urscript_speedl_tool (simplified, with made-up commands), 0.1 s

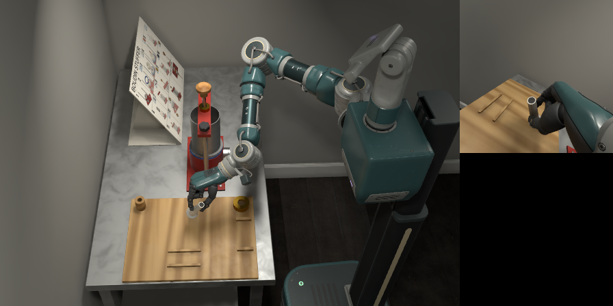R -100 1312 950, -27 90 -34, -94 -32 -10, 6, tips 15 31 124, 16 61 125, 7 45 62, -10 43 56, -22 42 51. Base. Camera 1428, 0 75 67, 100 0 0

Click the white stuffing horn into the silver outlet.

speedl(in_tool([-0.099, -0.151, -0.032, -0.04, -0.41, -0.85]), a=5)
rq_move(255)
set_thumb([0.000, 0.000, 0.000])
set_index([0.000, 0.000, 0.000])
set_middle([0.000, 0.000, 0.000])
set_ring([0.000, 0.000, 0.000])
set_little([0.000, 0.000, 0.000])
set_base([0.000, 0.000, 0.00])
